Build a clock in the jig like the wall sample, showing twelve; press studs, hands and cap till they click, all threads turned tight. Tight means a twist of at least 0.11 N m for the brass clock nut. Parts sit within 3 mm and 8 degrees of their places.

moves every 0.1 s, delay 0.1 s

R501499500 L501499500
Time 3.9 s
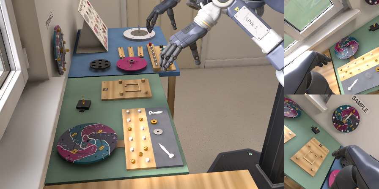C533 R521627586500600500403500476096t515488623i521606624m504606625r487607622l472604602e568613659 L532615472500600500597500524096t515512623i521394624m504394625r487393622l472396602e611607440

B503502498
B510507494
B520514487
B530521481
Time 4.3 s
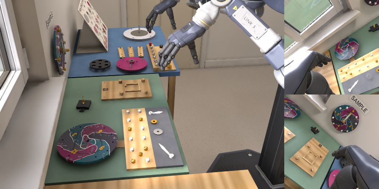C533 R519626586500600499402500478096t515488623i521606624m504606625r487607622l472604602e567613656 L528614472500600500598500522096t515512623i521394624m504394625r487393622l472396602e606607437

B539527476
L499502497 B546531472
B551534468
B553535466
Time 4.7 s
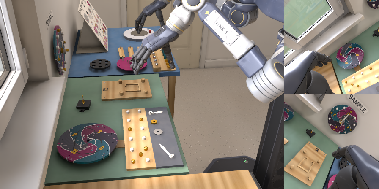C533 R506626580500600500401500485096t515488623i521606624m504606625r487607622l472604602e561613649 L507615465500600500599500515096t515512623i521394624m504394625r487393622l472396602e587607428

B553535466
B551534468
B548532470
B542529473
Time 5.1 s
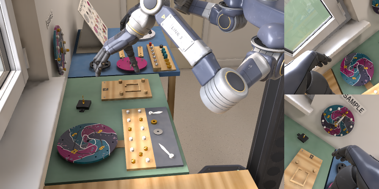C533 R488627574500600500400500496096t515488623i521606624m504606625r487607622l472604602e549613636 L476616460500600500600500504096t515512623i521394624m504394625r487393622l472396602e548607413

B535524478
B526518483
R504499502 B517511489
hold
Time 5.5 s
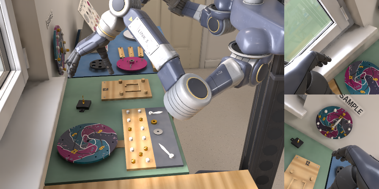C533 R479627572500600500400500502096t515488623i521606624m504606625r487607622l472604602e544612631 L461616459501600500600499498096t515512623i521394624m504394625r487393622l472396602e530606408

hold
hold
hold
hold
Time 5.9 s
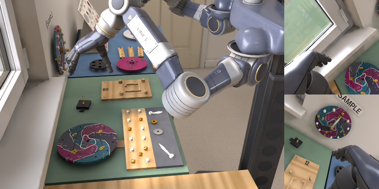C533 R480626573500600500400500502096t515488623i521606624m504606625r487607622l472604602e544613631 L462615460500600500600500498096t515512623i521394624m504394625r487393622l472396602e530607408

hold
hold
hold
hold
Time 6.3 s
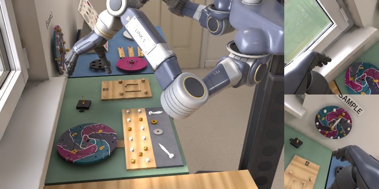C533 R479627573500600500400500502096t515488623i521606624m504606625r487607622l472604602e544613631 L461615459500600500600500498096t515512623i521394624m504394625r487393622l472396602e530607408

R501497500 L501497500
R500491500e499492499 L500491500e499492501
R501483500e499483499 L501483500e499483501
R502476500e499478499 L502476500e499478501
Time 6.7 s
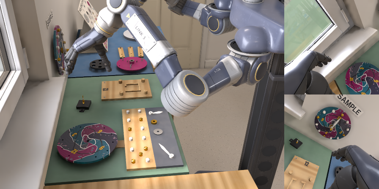C533 R479623573500600500400500502096t515488623i521606624m504606625r487607622l472604602e543609631 L461611460500600500600500498096t515512623i521394624m504394625r487393622l472396602e530603408

R502473500e498476499 L502473500e498476501
R501475499e498476499 L501475500e498476501
R501477499e499478499 L501478500e499478501
R501481500e500481500 L501482500e500481500
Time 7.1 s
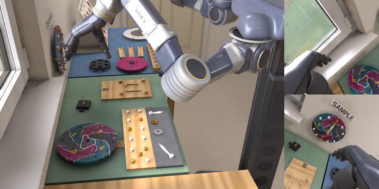C533 R479612573500600500400500502096t515488623i521606624m504606625r487607622l472604602e543598631 L461601460500600500600500498096t515512623i521394624m504394625r487393622l472396602e530592409

R501488500e501486501 L501488500e500486499
hold
hold
hold
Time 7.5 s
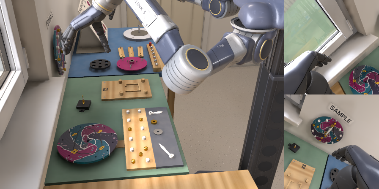C533 R479609573500600500400500502096t515488623i521606624m504606625r487607622l472604602e544595631 L461598460500600500600500498096t515512623i521394624m504394625r487393622l472396602e530589408

hold
hold
R497507496t500507501i500493501m500492500r500493500l500495503
R490517491t500512501i500488501m500488500r500488500l500491505
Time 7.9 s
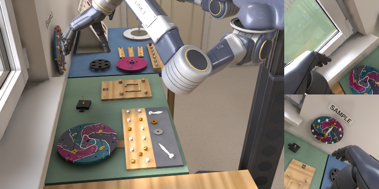C533 R479610572500600500400500502096t515489624i521604625m504605625r487605622l472603603e543595630 L461598460500600500600500498096t515512623i521394624m504394625r487393622l472396602e530589408

R481527484t500512501i500487501m500488500r500488500l500491504
R475534479t500506500i500496500m500499500r500494500
R472536476500501501500t500510501i500496501m500498500r500494500l501495502e479513484
R471535475t500503500i500498500m500496500r500497500e478513481
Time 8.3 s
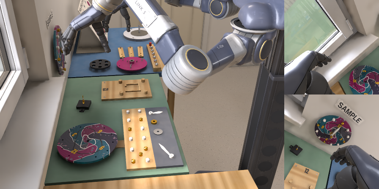C533 R468624564500600500400500502077t515502625i521593626m504596625r488593622l472594607e536601625 L461598460500600500600500498096t515512623i521394624m504394625r487393622l472396602e530589408

R470533474t500503500i500497500m500495500r500496500e477511479
R469533473500500502500m500495500
R469533474t500506500i500499500m500498500
R469533474t501518499i500492500m500495500
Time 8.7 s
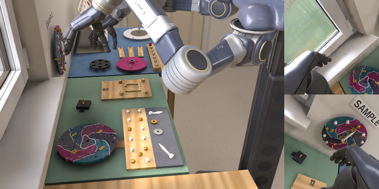C533 R455639552499600500400499503068t515506625i521590626m504590625r488589622l473591608e526607614 L461598460500600500600500498096t515512623i521394624m504394625r487393622l472396602e530589408

R469533474500501501500t500502500i500500499m500499500
R470534475t500493500i500501500e481511469 L502499500
R472536477e484511470
R474539479500501502500i500501500e487514470
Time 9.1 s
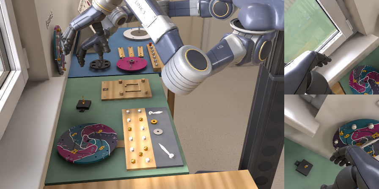C533 R442654540499600500400499503067t515507625i521589626m504588625r488589622l473591609e519612601 L461598459500600500600500498096t515512623i521394624m504394625r487393622l472396602e530589408

R477543481e490516471
R481544485e493517473
R489540491e497517480
R495533496e500514487
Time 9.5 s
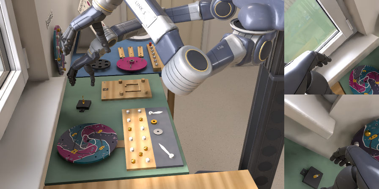C533 R434673533498600501400498504069t515505625i521589625m504588625r488589622l473591609e516619590 L461598459500600500600500498096t515512623i521394624m504394625r487393622l472396602e530589408

R499523499
R500513501
R501505501
hold
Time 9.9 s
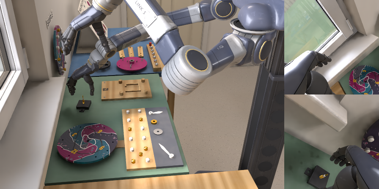C533 R433680533498600500400498504069t515505625i521589625m504588625r488589622l473591609e517622589 L461598459500600500600500498096t515512623i521394624m504394625r487393622l472396602e530589408

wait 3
R502498501
hold
R501498501
hold
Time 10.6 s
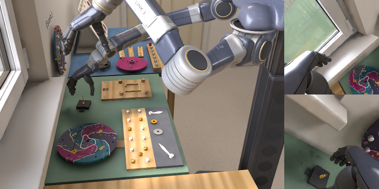C533 R433680533497600500400497504069t515505625i521589625m504588625r488589622l473591609e517622589 L461598459500600500600500498096t515512623i521394624m504394625r487393622l472396602e530589408

hold
hold
Re501506497
Re505516494
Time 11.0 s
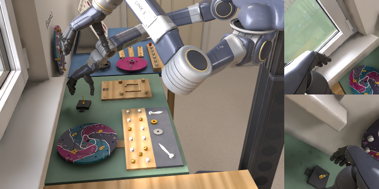C533 R433680533497600500400497504069t515505625i521589625m504588625r488589622l473591609e517623589 L461598459500600500600500498096t515512623i521394624m504394625r487393622l472396602e530589408

Re508523491
Re509524489
Re508522488
Re508521486
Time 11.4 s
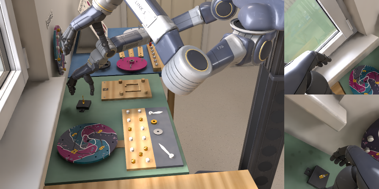C533 R433680533498600500400498504069t515505625i521589625m504588625r488589622l473591609e521632585 L461598459500600500600500498096t515512623i521394624m504394625r487393622l472396602e530589408

Re508520484
Re508518483
Re508516482
Re508514481
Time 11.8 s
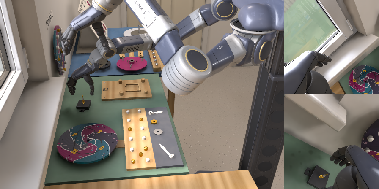C533 R433680533498600500400498504069t515505625i521589625m504588625r488589622l473591609e525641578 L461598459500600500600500498096t515512623i521394624m504394625r487393622l472396602e530589408

Re507513481
R501499501e507512480
Re507510480
Re506508480
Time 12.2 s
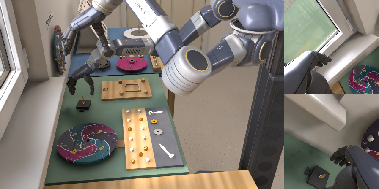C533 R433680533498600500400498504069t515505625i521589625m504588625r488589622l473591609e529646570 L461598459500600500600500498096t515512623i521394624m504394625r487393622l472396602e530589408

Re506507479
hold
Re501501493
hold
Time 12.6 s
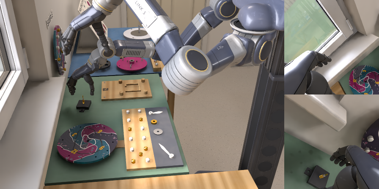C533 R433680533498600500400498504069t515505625i521589625m504588625r488589622l473591609e531648565 L461598459500600500600500498096t515512623i521394624m504394625r487393622l472396602e530589408

hold
hold
R501509501
R501518501
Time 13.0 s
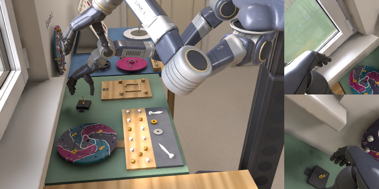C533 R433681533497600500400497504069t515505625i521589625m504588625r488589622l473591609e531649564 L461598459500600500600500498096t515512623i521394624m504394625r487393622l472396602e530589408

R501522501
R500520500500500501500
R501518500
R502514500
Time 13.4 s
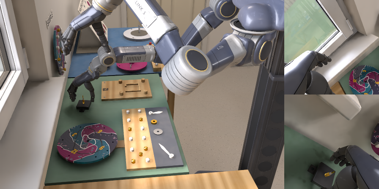C533 R433691533497600500400497504069t515505625i521589625m504588625r488589622l473591609e533651564 L461598459500600500600500498096t515512623i521394624m504394625r487393622l472396602e530589408

R501510501
R501506501
hold
R501500500
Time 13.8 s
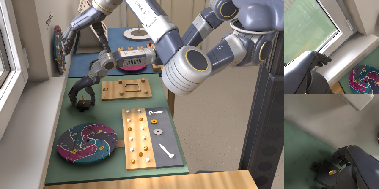C533 R433694533497600500400497504069t515505625i521589625m504588625r488589622l473591609e533651564 L461598459500600500600500498096t515512623i521394624m504394625r487393622l472396602e530589408

Rt500503500i500496500m500496500r500496500l500495501
Rt500504500i500495500m500495500r500495500l500494501
Ri500495500m500495500r500495500l500495500
Rt500504500i500495500m500495500r500495500l500496500
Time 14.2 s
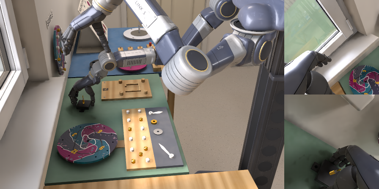C533 R433694533497600500400497504061t515508625i521584625m504584625r488585622l473585609e533651564 L461598459500600500600500498096t515512623i521394624m504394625r487393622l472396602e530589408

Ri500495500m500495500r500495500l500496500
Rt500503500i500495500m500495500r500495500l500495500
Rt500504500i500495500m500495500r500495500
Rt500499500i500495500m500498500r500495500l500496500
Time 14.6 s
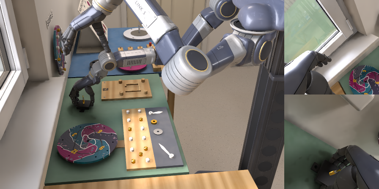C533 R433694533497600500400497504054t515510625i521579625m504579626r488579622l473579609e533651564 L461598459500600500600500498096t515512623i521394624m504394625r487393622l472396602e530589408

Rt500504500i500498500r500495500l500496500
Rt500513499i500496499m500498499r500499500
Rt501523497i500492499m500495499r500498500
Rt501523497i500490499
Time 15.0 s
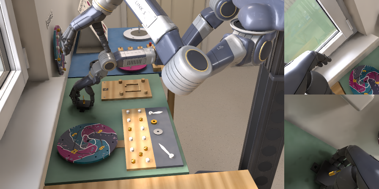C533 R433694533497600500400497504051t516512625i521578625m504578625r487577622l473576609e533651564 L461598459500600500600500498096t515512623i521394624m504394625r487393622l472396602e530589408

Rt500523496i500487498m500492498l500498500
Rt500523496m500491498r500496499l500497500
hold
hold
R501493501
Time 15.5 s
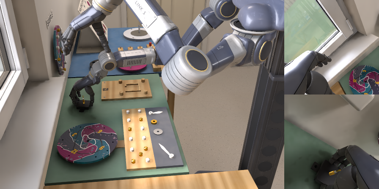C533 R433694533497600500400497504050t516512624i521578625m504577625r487577622l473573609e533651564 L461598459500600500600500498096t515512623i521394624m504394625r487393622l472396602e530589408

R503486502500501500500
R510483507500507500500
R519484512500514500500
R529486519500521500500
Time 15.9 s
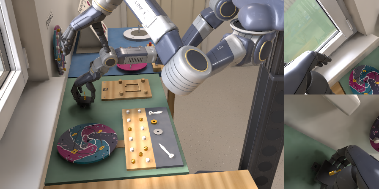C533 R437688536497600501401497514050t516512624i521578625m504577625r487577622l473573609e536653564 L461598459500600500600500498096t515512623i521394624m504394625r487393622l472396602e530589408

R537489524500527500500
R541492527500530500500t499523496
R542494527500531500500
R542495528500531499500
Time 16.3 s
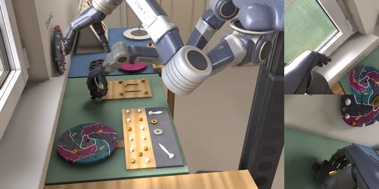C533 R453684547497600501416496554051t516512624i521578625m504577625r487577622l473573609e545660565 L461598459500600500600500498096t515512623i521394624m504394625r487393622l472396602e530589408

R542496527500531499500
R542497527500531499500
R542498528500531499500
R542499528500531499500
